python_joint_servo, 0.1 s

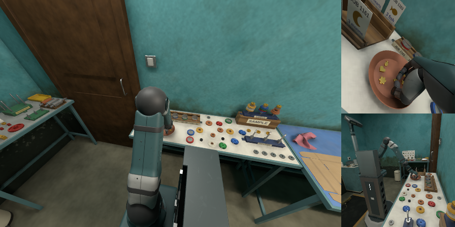R joints 88 28 121 -7 0, 94 -517 804, 0 0 -100, 4 -100 0, 0, tips 18 35 106, 19 55 108, 6 44 67. Torso joints 534. Base. Head -79 39. Camera -44 89 1497, 14 -76 -63, -98 -19 0
arm.servo_j([1.534, 0.492, 2.120, -0.115, -0.002])
arm.gripper.move(0.000)
arm.move_thumb(0.018, 0.035, 0.106)
arm.move_index(0.019, 0.055, 0.108)
arm.move_middle(0.006, 0.044, 0.067)
torso.move(0.534)
base.move(0.000, 0.000, 0.000)
head.move(-1.385, 0.685)

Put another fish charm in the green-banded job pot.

arm.servo_j([1.533, 0.464, 2.120, -0.088, -0.002])
arm.move_thumb(0.018, 0.037, 0.105)
arm.move_index(0.019, 0.053, 0.107)
arm.move_middle(0.006, 0.044, 0.068)
head.move(-1.384, 0.686)
